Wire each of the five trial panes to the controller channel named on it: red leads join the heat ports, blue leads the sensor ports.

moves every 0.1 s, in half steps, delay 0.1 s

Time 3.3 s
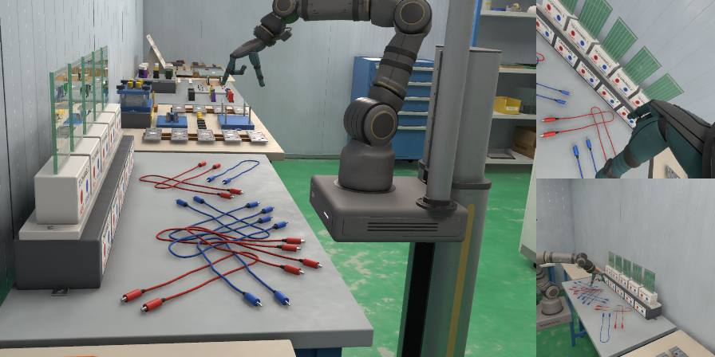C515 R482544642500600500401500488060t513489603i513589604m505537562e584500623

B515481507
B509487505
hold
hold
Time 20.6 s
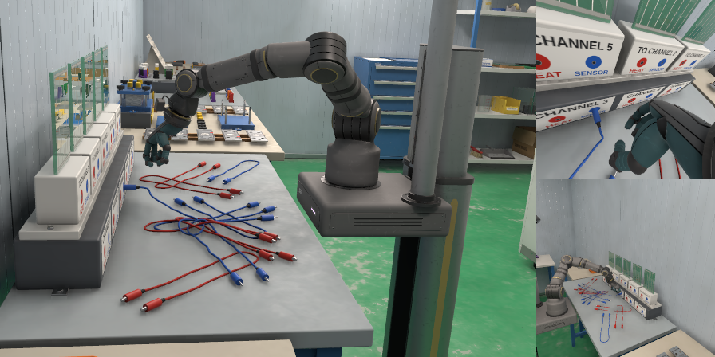C515 R438590594503592461430530565012t514522591i514557592m505536562e527520570

R560490536499406485500e491448570
R562496534497404495500e499452569
R562506534492404507500e505452573
R563512532487406514500e504456577
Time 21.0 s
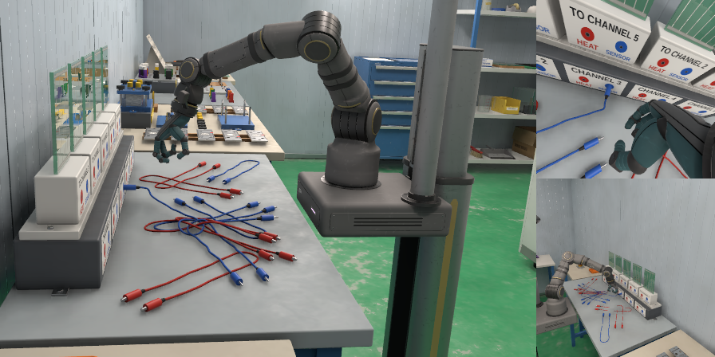C515 R448588600531590469411539522012t514522591i514557592m505536562e525511582

R561518532477410520500e495466579
R559524531471414520500e480482573
R555530530463416521500e457502564
R551534529457420519500e435522553
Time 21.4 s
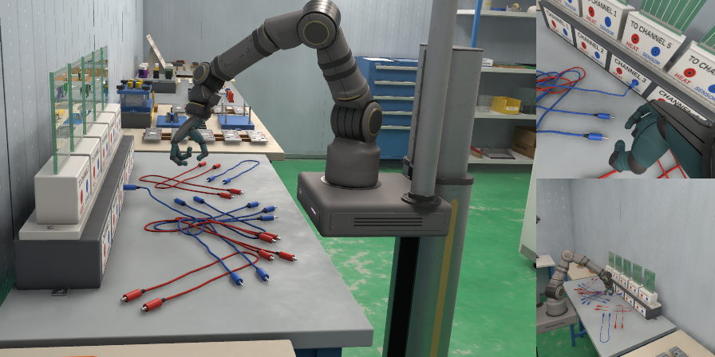C515 R459591605537590478409530471012t514522591i514557592m505536562e525504594

R547538527452422514500
R542540523453426508500
R533540517460436504500
R527536510471448500500
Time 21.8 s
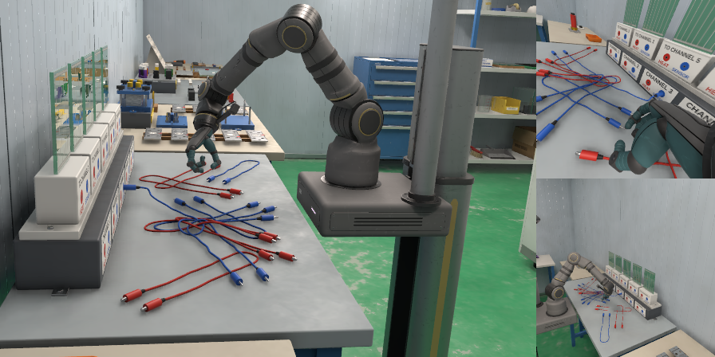C515 R467597609540587473430511429012t514522591i514557592m505536562e514509602

R518526504482464500500
R510516502492478498500
R504508501
R500502500500496500500
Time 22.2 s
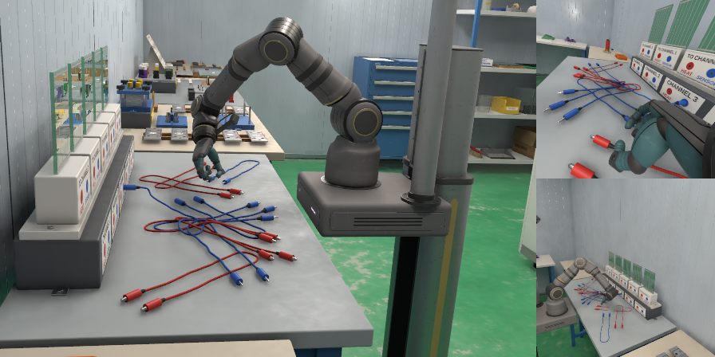C515 R471602610547584473450500413012t514522591i514557592m505536562e505517606

R500500500500498500500
hold
hold
hold
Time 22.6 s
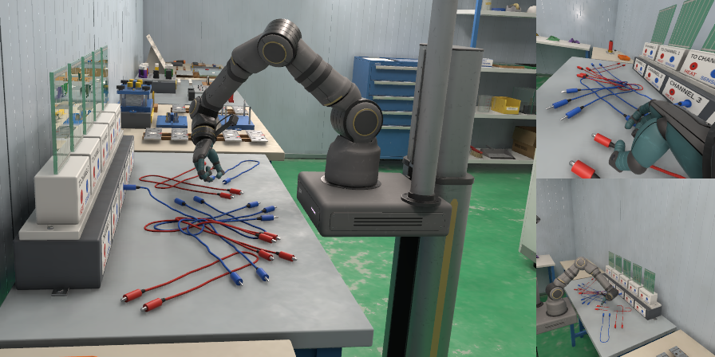C515 R471602610548584473451500413012t514522591i514557592m505536562e505517606

hold
R500500500
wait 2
R512510492
R523520487
R531538482
R530548484e492512488
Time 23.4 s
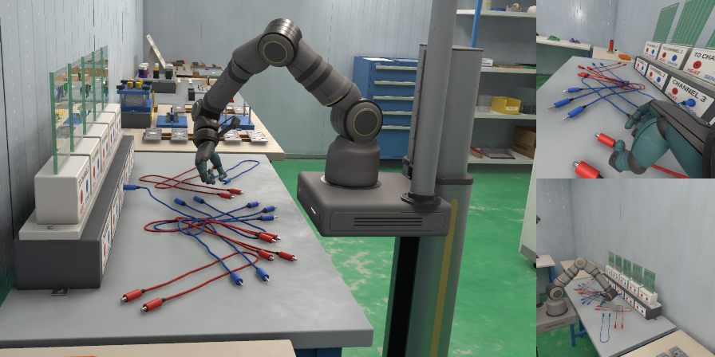C515 R473604609548584473451500413012t514522591i514557592m505536562e506517606

R521548488e488518489
R511538494e487518493
Re493512496
R502510500
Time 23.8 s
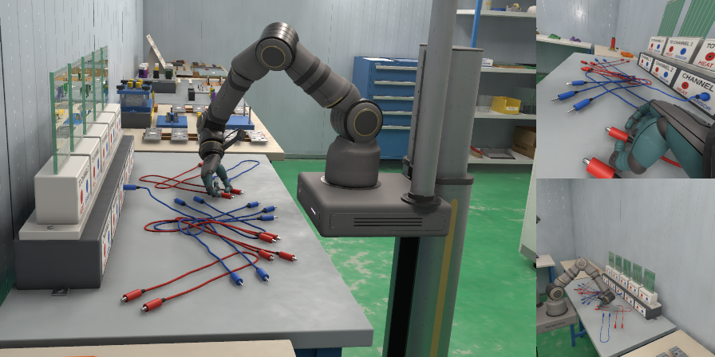C515 R476612607548584473451500413012t514522591i514557592m505536562e504519604

hold
Rt500503500i500497500
Rt500505500i500495500
hold
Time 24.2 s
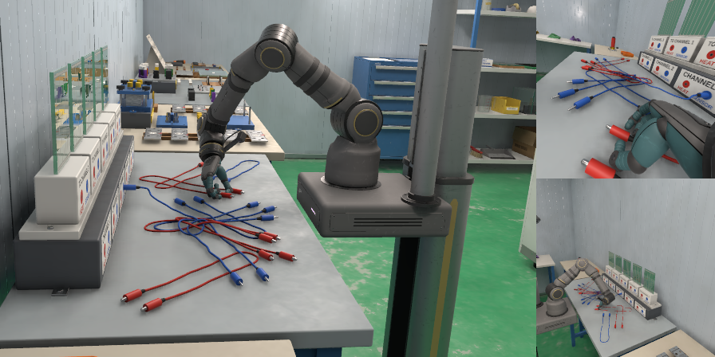C515 R477612607548584473451500413010t514523591i514556592m505536562e504520604

Rt500503500i501495500
Ri501495500
Rt500502500i501495500
Rt500498500i500495500
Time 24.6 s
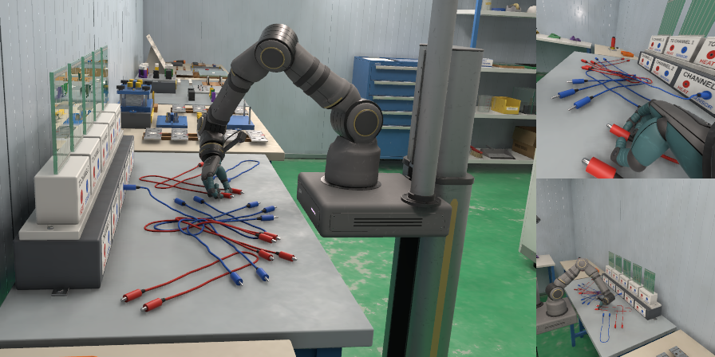C515 R477612607548584473451500413004t515526591i515550592m505536562e504520604

Rt500500499i500498499
Rt501505497i501495496m500500498
Rt501510496i502493495m500500497
Rt501506497i501496497
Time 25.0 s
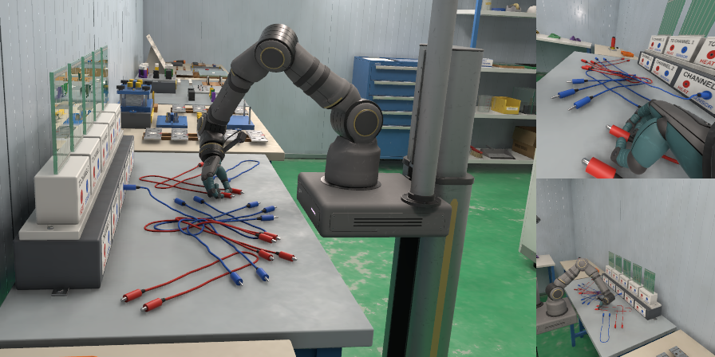C515 R477612607548584473451500413002t515527590i516548591m505536560e504520604

Rt500502499i500499499m500500497
hold
Ri500498499m500500497
Rt500504499i500496499
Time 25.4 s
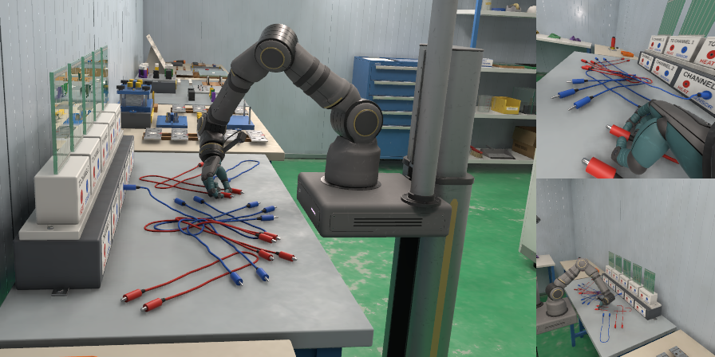C515 R477612607548584473451500413003t515527590i516549591m505536557e504520604

hold
Rm500500498
R496496501500504500500t501506498i501494497
R491492502502512500500t501507497i501493496m500501498
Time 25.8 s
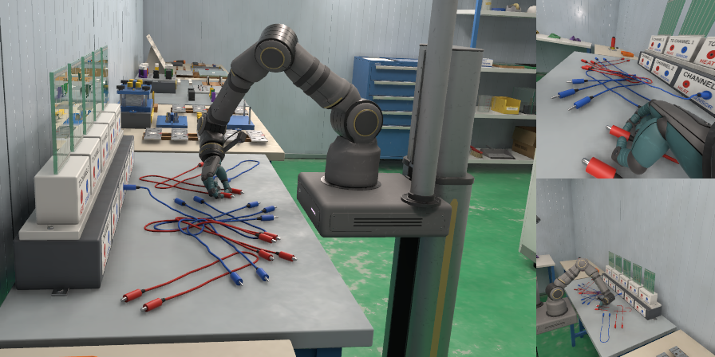C515 R477612607548584473451500413002t514527590i515548591m505536555e504520604

R478484507508526500500t501508497i501492496
R460478514518540500500m500501499
R442474522529554498500i501493497m500501499
R424474530540566494500
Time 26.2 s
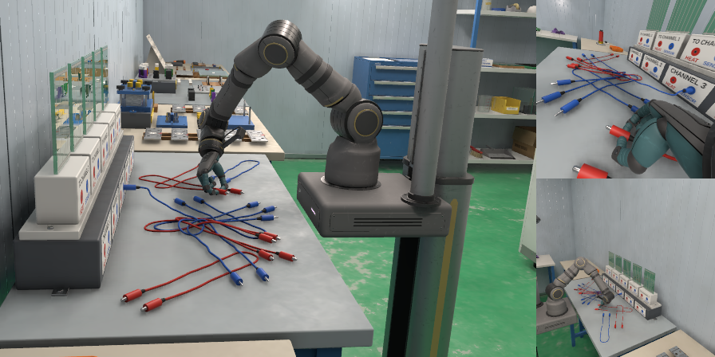C515 R471609608543586472436507424002t514527590i515548591m505538553e507516603

R414476539545574491500e528480465
R409480544546578485500t502509496i502491495e518496457
R405482549541580482500t501511495i502489494e502512455
R407484553535582479500t502512494i503488493e488528461
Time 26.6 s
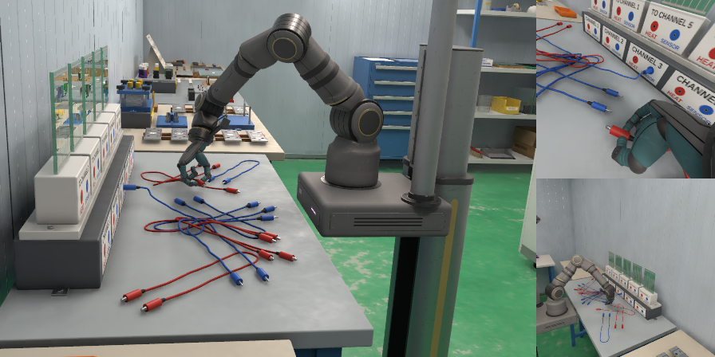C515 R459606614539589476414525455002t515528590i516547592m505538553e510514599

R407486560529586480500t502514493i502487492e476540468
R411488562522588482500t503516492i502486491e468548479
R416490566513590488500t503516491i503486490e465548490
R422492569505592495500t502517491i503484490e466546499
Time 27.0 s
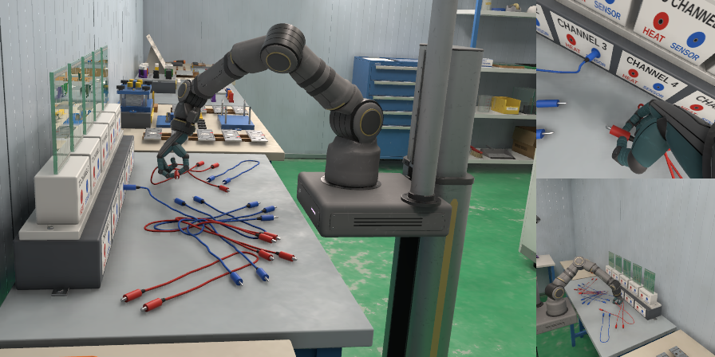C515 R442604625535589470409540510002t514528590i515547591m505538553e505521594

R431494573501592504500
R439496573499592514500
R448496569500592527500
R455496566503590535500e502510480
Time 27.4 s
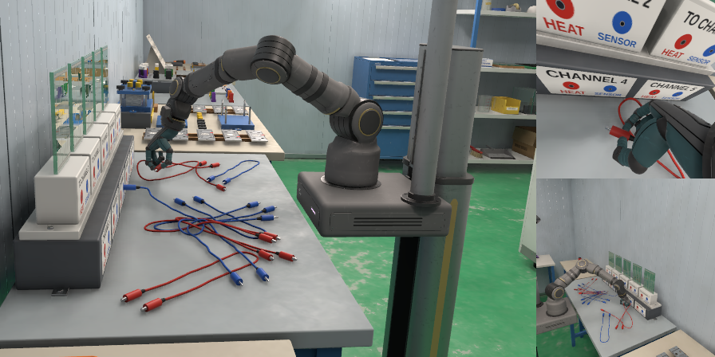C515 R432603635516590458421537549001t513528590i516547592m505538553e502526594

R462498561507586542500e508512465
R469500557513584546500
R475504550519580543500
R478506542522576540500
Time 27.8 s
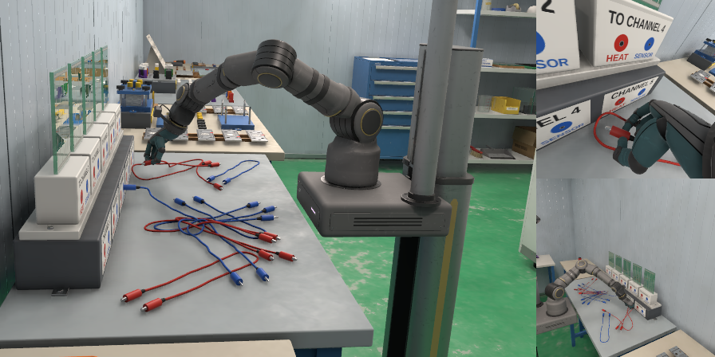C515 R424603645475590464448519583001t513528590i516547592m505538553e503528590

R481508533522566531500
R481506520518552522500
R483506511511538515500
R487504505507524508500t503513493i502487492
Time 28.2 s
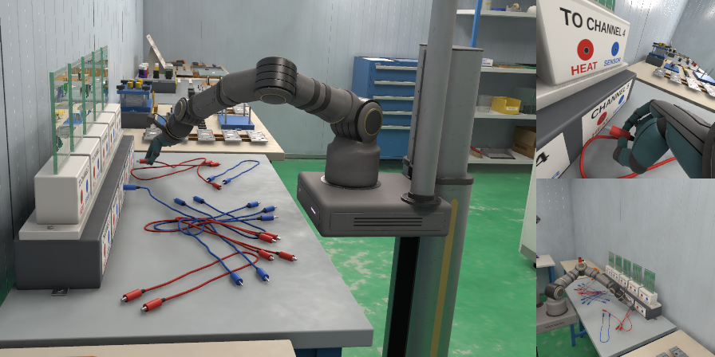C515 R420604651451586489481502598001t513528590i516547592m505538553e503539579

R491502502t502509496i501491495m500500499
R496502501502506500500t502508497i501492496
hold
Rt502509496
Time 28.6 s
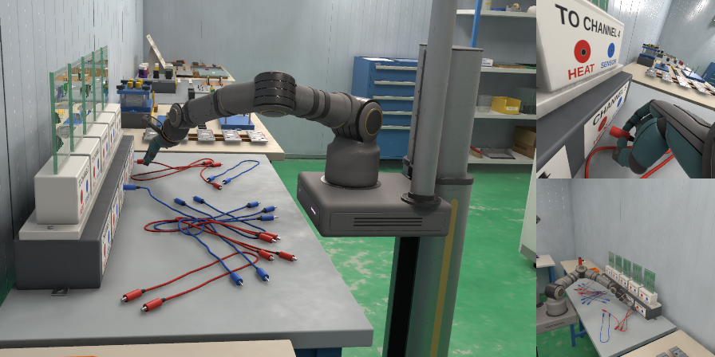C515 R419604651449586493487500599002t514527591i516547592m505538552e503543577

hold
hold
R500498502501512494500
R498496502502522490500
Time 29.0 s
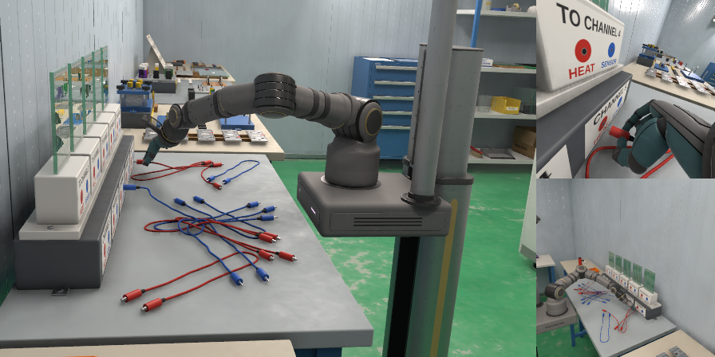C515 R419604651449586494487500599002t514527590i516547592m505538552e503543577

R496494501502522490500
R494496501
R492498500
R490500500
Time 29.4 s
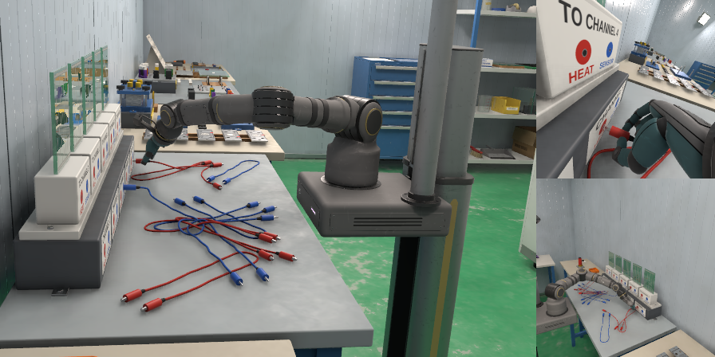C515 R418604651453588499498499600002t514527590i516547592m505538552e502550576

R490500500
R492498500
hold
Rt502511496i502490494m500500501
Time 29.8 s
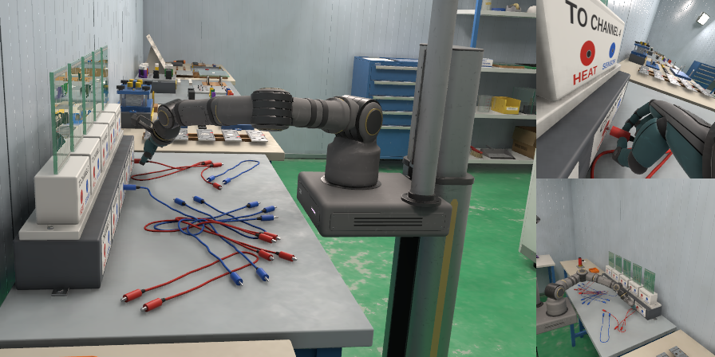C515 R417604651453588499498499600002t513527590i516547592m505538552e502551576

Rt502512495i502488493
Rt503514493i503487491
Rt503515492i503485490
Rt503517491i503484489
